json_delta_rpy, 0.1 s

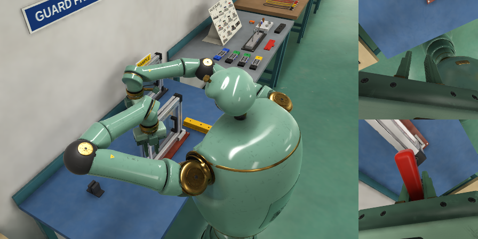R 484 108 373, 0 2 -100, -97 26 1, 17. L 299 188 370, 0 0 -100, -37 -93 0, 28. Base. Camera -330 645 1201, 54 -52 -66, -70 -72 -1

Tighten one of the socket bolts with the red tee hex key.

{"right": {"position": {"x": 0.1, "y": -0.1, "z": -3.7}, "rotation": {"roll": 0.0, "pitch": 0.0, "yaw": -0.2}, "grip": 0.00}}
